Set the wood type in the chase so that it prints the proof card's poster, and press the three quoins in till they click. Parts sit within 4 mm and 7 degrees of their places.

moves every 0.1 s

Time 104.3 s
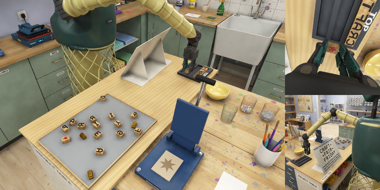C538 R580675540499600500576501435033e488547507

R515506514
R509507508
R505509504
R502509501
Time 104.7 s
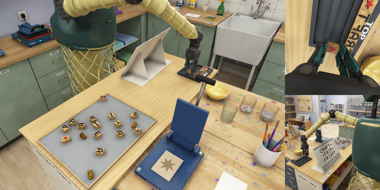C538 R584679545500600500576500435033e492551510

R500507499
R500504499
hold
hold
hold
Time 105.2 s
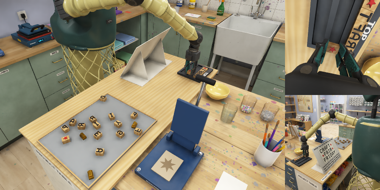C538 R585681544500600500576500435033e492553510

hold
hold
R499500499
R498501498
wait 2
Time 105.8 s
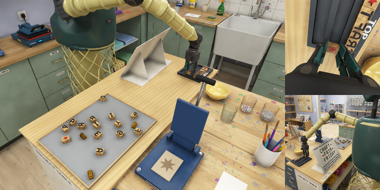C538 R584681544500600500576500435033e492553510

hold
R500500501496500496500
R500501502493501492500
R500502502494501492500
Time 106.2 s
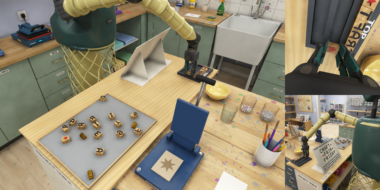C538 R584681544506600495575492435033e493549513

R499503502496500495500
R498503501
R498502502500500501500
R499502501503500504500
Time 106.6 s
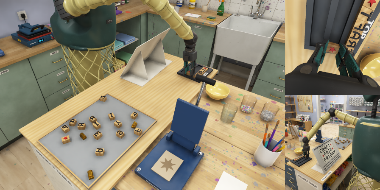C538 R584682545510599492575487435033e493546516

R501503500506500507500
R501504498507500507500
R500504497505500505500
R499502498502500503500
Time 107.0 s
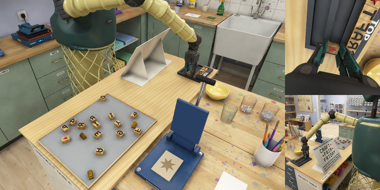C538 R584684544501600500576499435033e493554510

R499501499
R499502499
R499504499
hold
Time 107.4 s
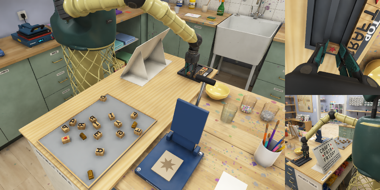C538 R584684544500600500576500435033e493556510

hold
hold
R499500499500500500514
R499499499500500500505
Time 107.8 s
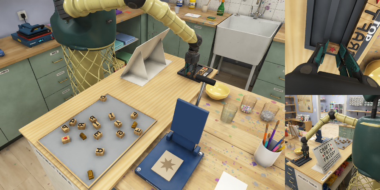C538 R584685544500600500576500435036e493556510

hold
R500496500
R500489500e499490503
R500481500e497485502
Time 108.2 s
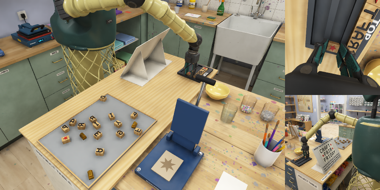C538 R584683544500600500576500435038e492554510

R499476500
R497477498500499500508
R491483490500495501500
R483489480500491501500
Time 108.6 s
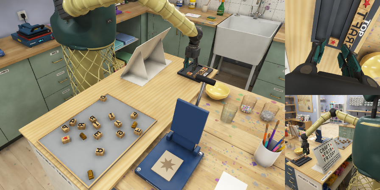C538 R582673542500600500578500437046e489547508

R472495468500485500500
R462498458500480500500e467490463
R455500452500477500500e460492458
R452500449500475501500e455496455
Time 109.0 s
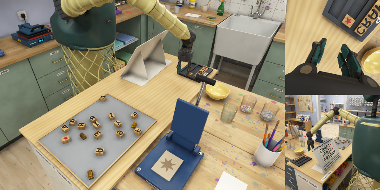C538 R566672525501600500592499462046e474543492

R451500447500474501500e451498455
R451499446500474501500e448498458
R450500447500474501500e446502460
R450500447500474501500e444504463
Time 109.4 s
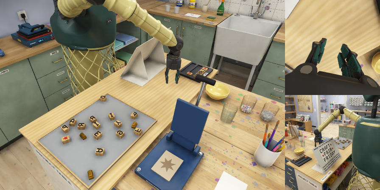C538 R544672501501600500600499501046e451543473

R451500447500474501500e443504467
R451500447500474501500e442506470
R451500447500474501500e441507473
R451500447500474501500e441509477
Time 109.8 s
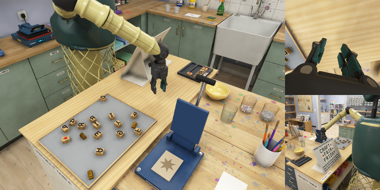C538 R525672481501600500594499535046e425546460

R451500447500474501500e440510480
R452500448500475500500e441511484
R455500453500477500500
R459502460499479501500
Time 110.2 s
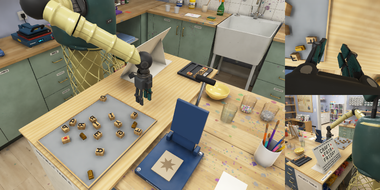C538 R501672455501600501570499571046e398551452

R467506470499484501500
R475509479499488501500
R483509486499492501500
R489507492500496500500
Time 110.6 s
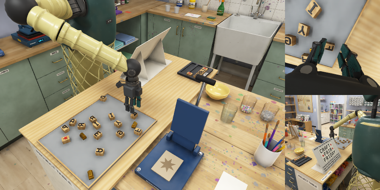C538 R488676445500600500554500584046e386555451

R494505498500498500500
R497504500
hold
R500501501
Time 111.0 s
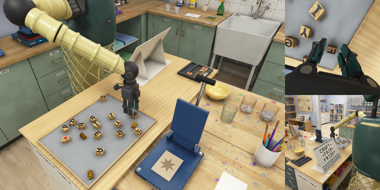C538 R487678444500600500553500585046e385556450

hold
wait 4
R501499501
hold
hold
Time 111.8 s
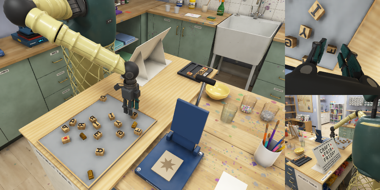C538 R487678444500600500553500585046e385556450

hold
R502504501
R504510501
R503513501
